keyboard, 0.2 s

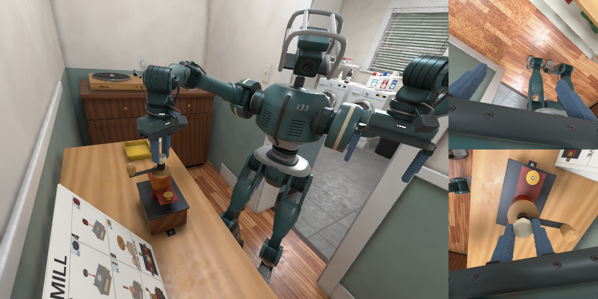R -142 311 499, -1 100 0, -48 0 -88, 28. L 391 213 405, 0 100 0, -82 0 57, 110. Base. Camera 529, 6 47 88, 99 -13 0

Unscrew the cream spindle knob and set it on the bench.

R> q26 x10
